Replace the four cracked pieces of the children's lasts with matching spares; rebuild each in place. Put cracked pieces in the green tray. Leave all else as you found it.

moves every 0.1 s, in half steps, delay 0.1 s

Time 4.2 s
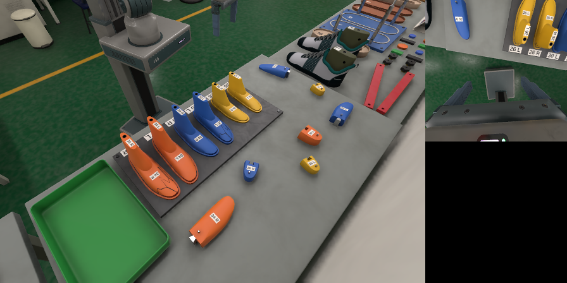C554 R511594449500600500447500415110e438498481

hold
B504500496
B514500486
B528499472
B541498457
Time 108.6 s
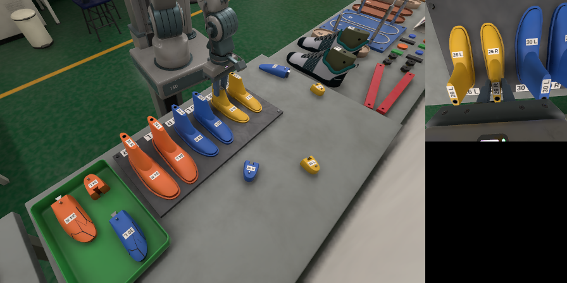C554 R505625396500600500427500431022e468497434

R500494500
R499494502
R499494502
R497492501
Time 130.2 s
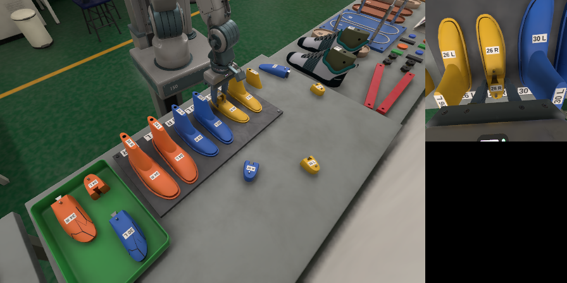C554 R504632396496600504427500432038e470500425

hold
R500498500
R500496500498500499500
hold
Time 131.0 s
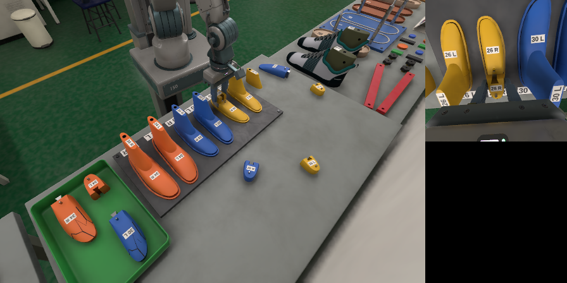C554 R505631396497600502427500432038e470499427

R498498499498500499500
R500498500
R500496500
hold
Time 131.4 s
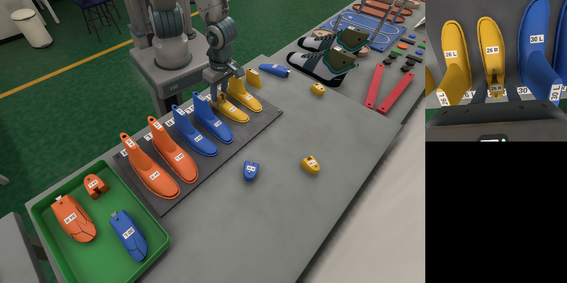C554 R504630396498600501427500432038e469499428

R500498500499500497500
hold
hold
hold
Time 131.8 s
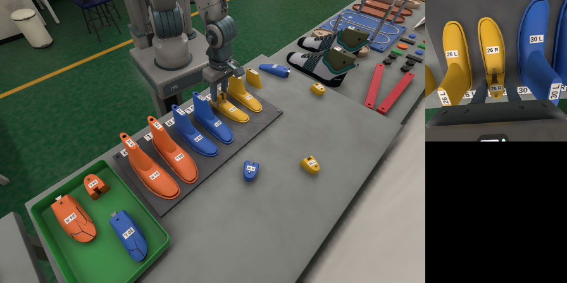C554 R504630396499600501427500432038e469498428

R500498500
R500496500
hold
R500496500
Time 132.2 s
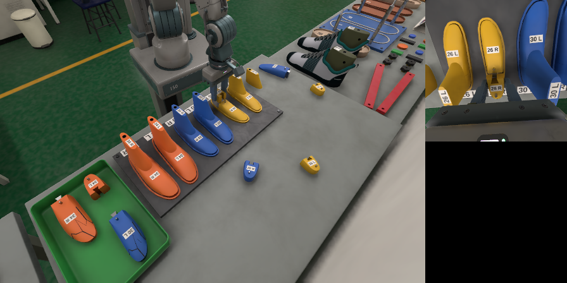C554 R504629396499600501427500432038e469498429

R500496500
R498490499
R494466493
R489438485
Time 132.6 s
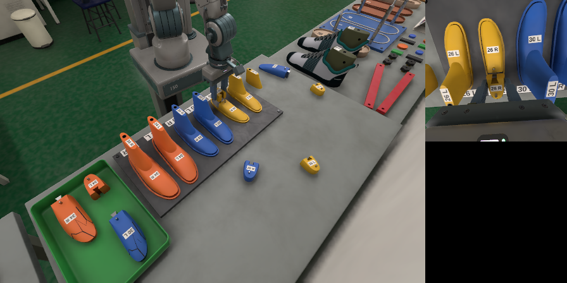C554 R504628396499600501427500432038e468498430

R474422466
R458422447
R446434428
R439448420499498502500
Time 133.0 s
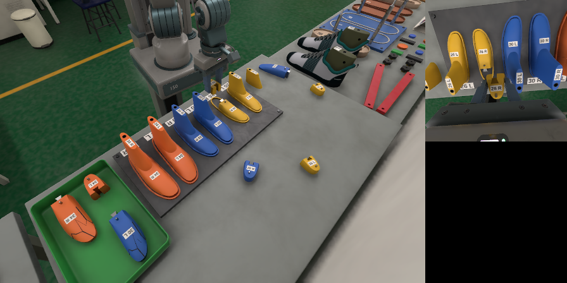C554 R498612388500600501427500431038e463495441

R434464415
R433474414
R431482411
R430486409
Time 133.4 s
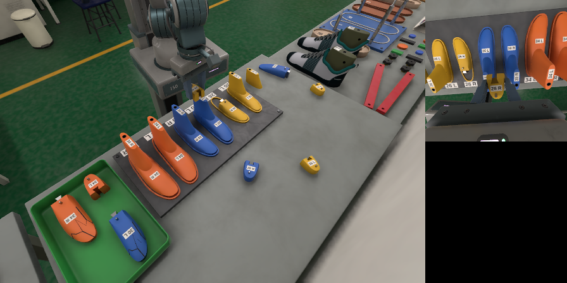C554 R485605371500600501428500431038e460495438

R430492409
R430496409500498500500e475516437
R430498410
R430500410
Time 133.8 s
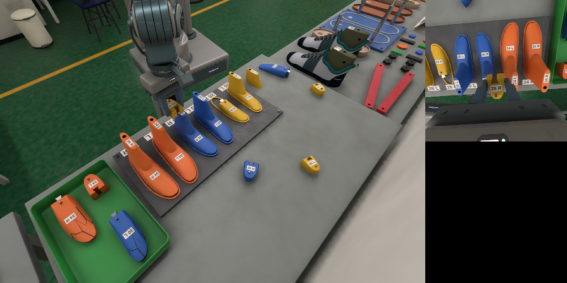C554 R470603352500600501428500430038e457498426

R432504409
R432508409
R430512409
R431518411498498499500
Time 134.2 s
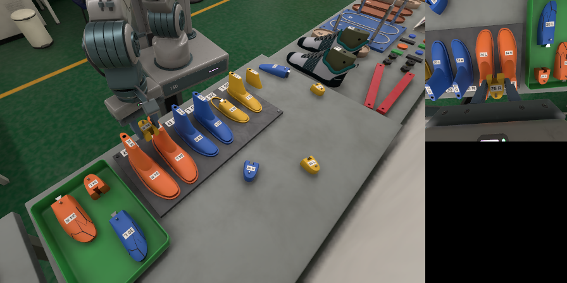C554 R456604333500600501428501430038e452504412

R433524414
R434530415
R436540417
R439552420
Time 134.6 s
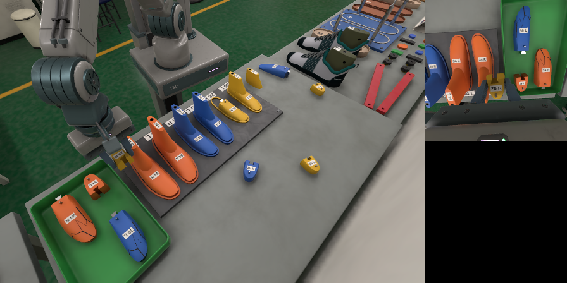C554 R444608318500600501429501429038e445514397

R446568430
R455580440
R470592456
R480594473
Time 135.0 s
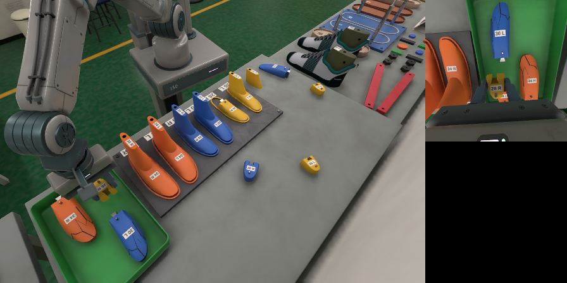C554 R431624301500600501429501429038e439529383

R490576487
R497550497
R502524501
R502508501500498500513
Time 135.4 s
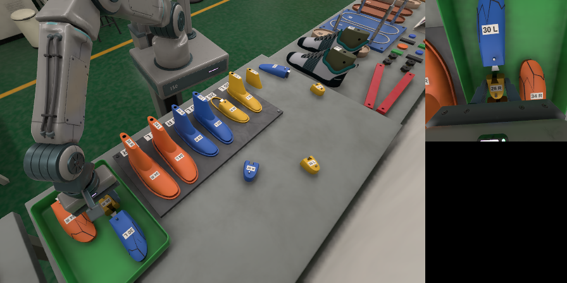C554 R429638299500600500429500429038e437539376

hold
R500500500500500500500
hold
hold
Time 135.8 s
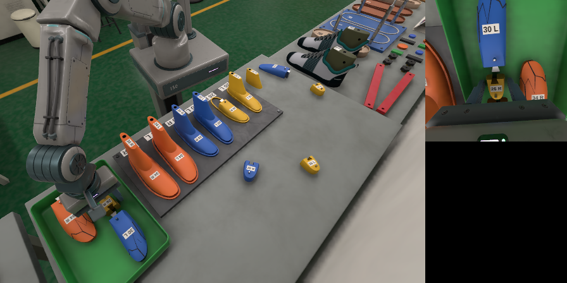C554 R429638299500600500430500429051e437539376

hold
R503462503500498500500
R510428508500494500500
R536414523498484499500
R563430542500474500500
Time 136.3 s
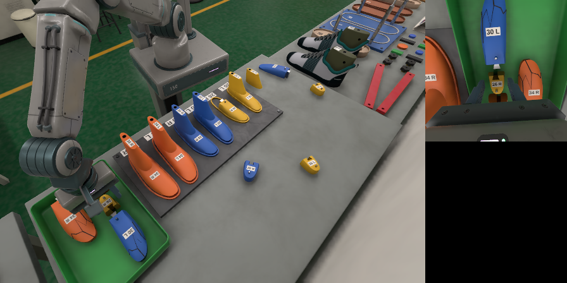C554 R430634299500600500430500428051e438535378

R582448553500464500500
R588464560500460500511e522444547
R588478560502460501500
R588484560502460501500
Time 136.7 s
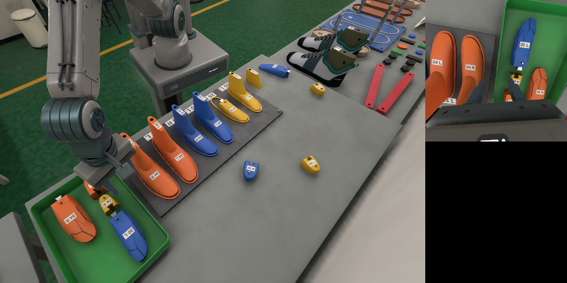C554 R445620310500600499449499414059e443522388

R590490561501460498500
R590494561501460498500
R588496560501460498500
R591498559500460500500
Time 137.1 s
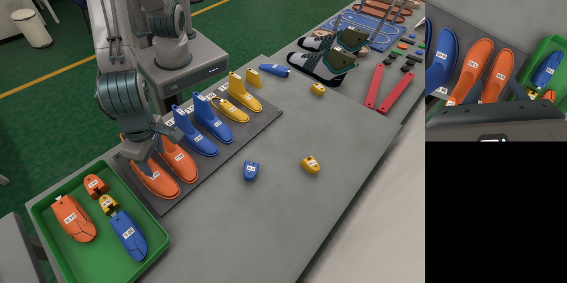C554 R463618322500600499475499403062e449514396

R590500561500460500500
R590502561502460501500
R588504560502460501500
R588504560500460500500
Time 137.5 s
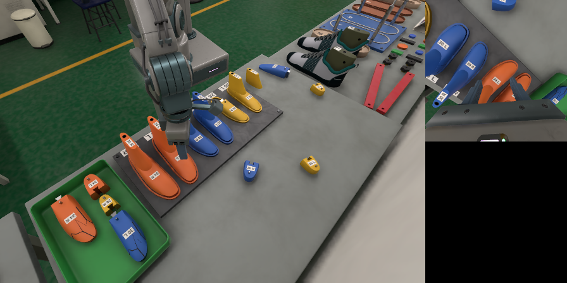C554 R482618334500600500504500400062e455510402

R590504561501460498500
R590506561501460498500
R589506558500460500500
R588508560500460500500
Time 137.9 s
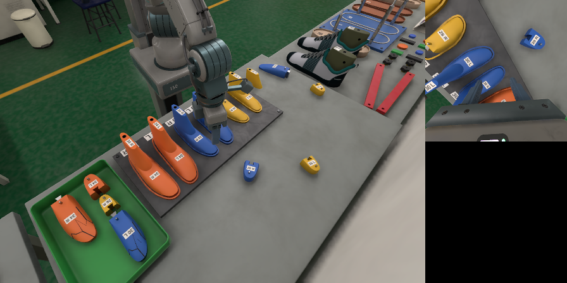C554 R500619347500600500532500405062e460508405

R590508561500460500500
R588510560501460498500
R590510561501460498500
R588510560500460500500
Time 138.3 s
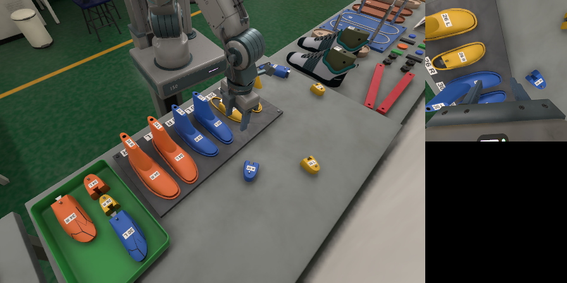C554 R519621359500600499558500418062e467508406

R590508561500460500500
R590508561500460500500e540518485
R588510560500460500500e543520484
R588512560500460500500
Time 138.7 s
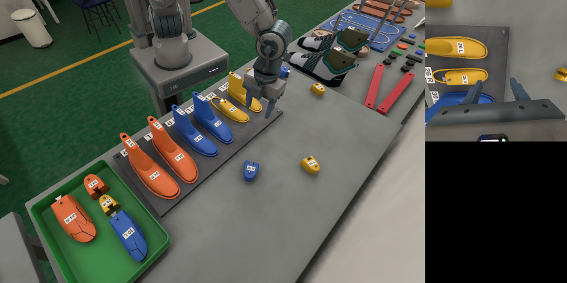C554 R537622372500600499579500438062e476511404

R590510561501460498500
R590508561501460498500
R588508560500460500500
R588510560500460500500
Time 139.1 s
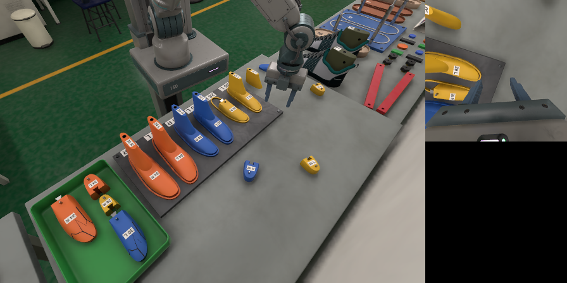C554 R553624382500600500592500460062e486515402

R590512561500460500500
R588510560500460500500
R588510560500460500500
R588510560501460498500
